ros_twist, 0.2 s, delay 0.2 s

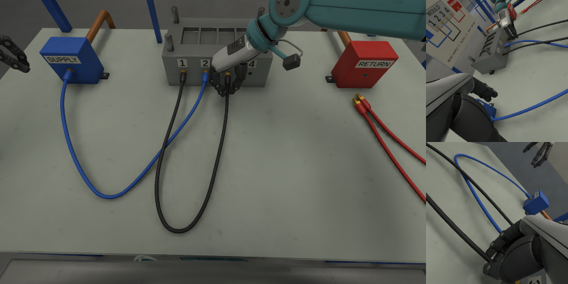R 546 -26 51, 5 0 -100, 0 100 0, 7, tips 16 34 125, 24 56 126, 6 56 126. L 450 420 165, 0 0 -100, -65 76 0, 96, tips 15 12 123, 21 -104 125, 4 -107 125. Base. Head 1 59. Camera 167 1 419, 52 1 -86, 2 -100 0

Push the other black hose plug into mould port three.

right_twist: {linear: {x: 0.007, y: -0.002, z: 0.013}, angular: {x: 0.00, y: 0.02, z: 0.01}}
right_gripper: {position: 0.000}
right_thumb: {thumb_x: 0.001, thumb_y: -0.021, thumb_z: -0.003}
right_index: {index_x: -0.001, index_y: 0.004, index_z: -0.001}
right_middle: {middle_x: 0.002, middle_y: -0.014, middle_z: -0.001}
left_twist: {linear: {x: 0.000, y: 0.000, z: 0.000}, angular: {x: 0.00, y: 0.00, z: 0.00}}
left_gripper: {position: 0.096}
left_thumb: {thumb_x: 0.000, thumb_y: 0.000, thumb_z: 0.000}
left_index: {index_x: 0.000, index_y: 0.000, index_z: 0.000}
left_middle: {middle_x: 0.000, middle_y: 0.000, middle_z: 0.000}
cmd_vel: {linear: {x: 0.000, y: 0.000}, angular: {z: 0.00}}
head: {pan: 0.00, tilt: 0.00}
